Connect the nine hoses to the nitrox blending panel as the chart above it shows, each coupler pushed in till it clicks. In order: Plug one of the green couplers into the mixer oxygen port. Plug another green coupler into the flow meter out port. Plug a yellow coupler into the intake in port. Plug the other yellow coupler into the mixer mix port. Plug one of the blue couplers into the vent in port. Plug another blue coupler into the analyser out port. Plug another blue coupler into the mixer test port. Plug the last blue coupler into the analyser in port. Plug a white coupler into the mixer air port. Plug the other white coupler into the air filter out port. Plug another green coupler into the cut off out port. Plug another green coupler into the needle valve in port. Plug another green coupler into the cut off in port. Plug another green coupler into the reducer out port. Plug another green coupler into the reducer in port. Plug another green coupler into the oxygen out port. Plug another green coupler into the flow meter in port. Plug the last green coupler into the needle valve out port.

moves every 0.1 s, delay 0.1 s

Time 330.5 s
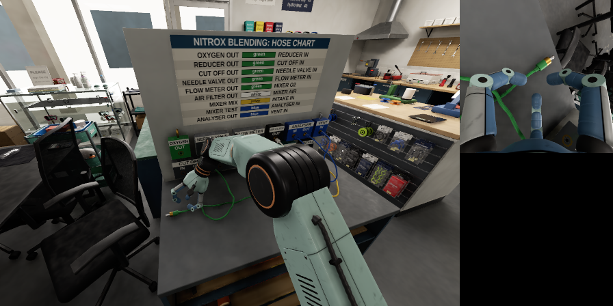C532 R456633367451585481429474565036t500474632i523513633m478513633e523548307 E483532

hold
hold
hold
R493503495500502500500
R487508491500504500500
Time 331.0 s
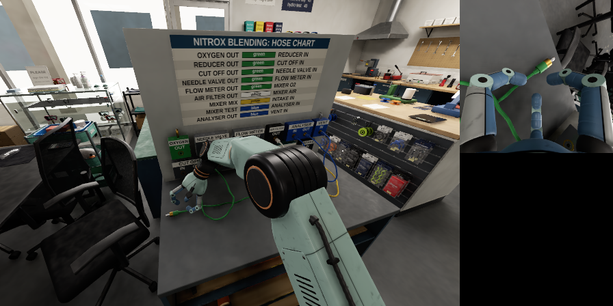C532 R455634367451585481429474566036t500474632i523513633m478513633e522549307 E483532

R487513491500504500500
R490516494
R495516497
R498512499
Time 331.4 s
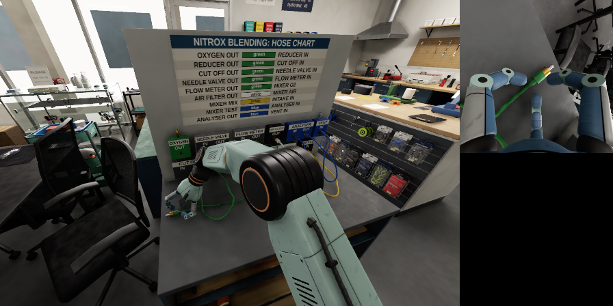C532 R450639364450585483432474569036t500474632i523513633m478513633e520549306 E483532

R500506500
R500502500
hold
hold
Rt500504501i495497500m504497500
